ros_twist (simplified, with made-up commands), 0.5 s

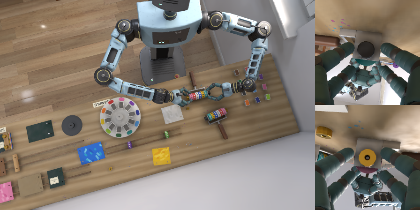R 444 73 45, 3 80 -59, -99 -5 -13, 34, tips 19 -25 131, 19 25 131, -19 25 131, -19 -25 131. L 436 216 48, -2 -81 -58, 99 7 -12, 33, tips 19 25 131, 19 -25 131, -19 -25 131, -19 25 131. Base. Camera 602 -139 1164, -12 2 -99, 13 99 0

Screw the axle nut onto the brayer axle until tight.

right_twist: {linear: {x: -0.016, y: 0.007, z: -0.006}, angular: {x: 0.05, y: -0.79, z: 0.01}}
right_gripper: {position: 0.033}
right_thumb: {thumb_x: 0.000, thumb_y: 0.000, thumb_z: 0.000}
right_index: {index_x: 0.000, index_y: 0.000, index_z: 0.000}
right_middle: {middle_x: 0.000, middle_y: 0.000, middle_z: 0.000}
right_ring: {ring_x: 0.000, ring_y: 0.000, ring_z: 0.000}
left_twist: {linear: {x: 0.013, y: -0.006, z: -0.008}, angular: {x: -0.06, y: 0.80, z: 0.00}}
left_gripper: {position: 0.034}
left_thumb: {thumb_x: 0.000, thumb_y: 0.000, thumb_z: 0.000}
left_index: {index_x: 0.000, index_y: 0.000, index_z: 0.000}
left_middle: {middle_x: 0.000, middle_y: 0.000, middle_z: 0.000}
left_ring: {ring_x: 0.000, ring_y: 0.000, ring_z: 0.000}
cmd_vel: {linear: {x: 0.000, y: 0.000}, angular: {z: 0.000}}
